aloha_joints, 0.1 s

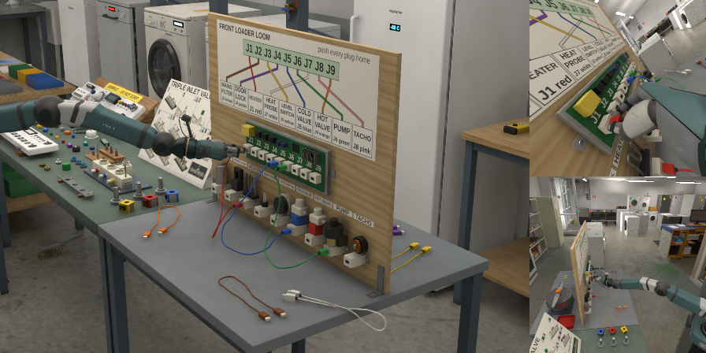R joints 88 70 42 -14 87, 126 -906 259, 63 -76 -15, -78 -63 -4, 2, tips 14 37 123, 15 63 126, 7 45 62. Torso joints 668. Base. Camera -2219 -1211 995, 94 9 -33, 10 -100 -1
[1.536, 1.229, 0.726, -0.237, 1.515, 0.02, 0.014, 0.037, 0.123, 0.015, 0.063, 0.126, 0.007, 0.045, 0.062, 0.668, 0.000, 0.000, 0.000]

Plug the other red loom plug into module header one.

[1.535, 1.240, 0.710, -0.231, 1.514, 0.00, 0.015, 0.035, 0.123, 0.016, 0.058, 0.123, 0.006, 0.044, 0.070, 0.668, 0.000, 0.000, -0.001]
